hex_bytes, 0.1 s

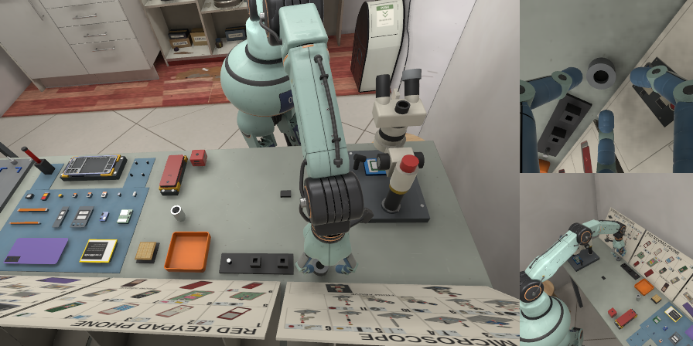R 60 630 236, 0 100 0, -5 0 -100, 54, tips 0 -35 146, 30 18 147, -30 17 146. Base. Camera 1514, -10 79 61, 99 13 0

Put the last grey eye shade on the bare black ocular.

8008008008008008009F1800800800800800800800800800800800800
